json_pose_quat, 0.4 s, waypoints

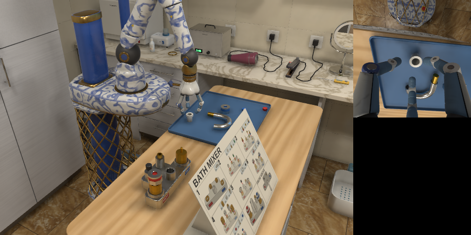R 350 45 75, 0 0 -100, 38 92 0, 54, tips 0 -35 146, 30 18 146, -30 18 146. Base. Camera 959 -1096 810, -44 74 -52, 86 50 -2
{"arm": {"position": [0.350, 0.045, 0.075], "rotation": [0.001, -0.195, -0.981, 0.001], "gripper": 0.054, "thumb": [0.000, -0.035, 0.146], "index": [0.030, 0.018, 0.146], "middle": [-0.030, 0.018, 0.146]}, "base": [0.000, 0.000, 0.000]}

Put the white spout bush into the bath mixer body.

{"arm": {"position": [0.348, 0.052, 0.067], "rotation": [0.002, -0.194, -0.981, -0.003]}}
